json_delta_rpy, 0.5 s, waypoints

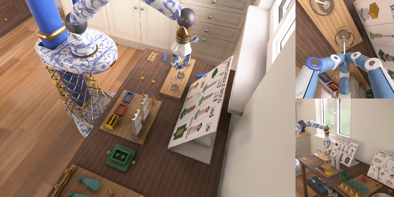R 623 61 187, -1 0 -100, 59 -81 0, 0, tips 0 -8 146, 6 3 146, -7 3 146. Base. Camera 847 -653 849, -30 55 -78, 88 48 0

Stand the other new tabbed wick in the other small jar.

{"arm": {"position": {"x": -0.8, "y": 0.7, "z": -21.8}, "rotation": {"roll": -0.1, "pitch": -0.1, "yaw": 1.2}, "thumb": {"thumb_x": 0.0, "thumb_y": 7.1, "thumb_z": -3.9}, "index": {"index_x": -10.1, "index_y": -5.4, "index_z": -6.1}, "middle": {"middle_x": 10.4, "middle_y": -6.6, "middle_z": -6.2}}, "base": {"forward": -0.1, "left": -0.3, "turn_left": 0.0}}
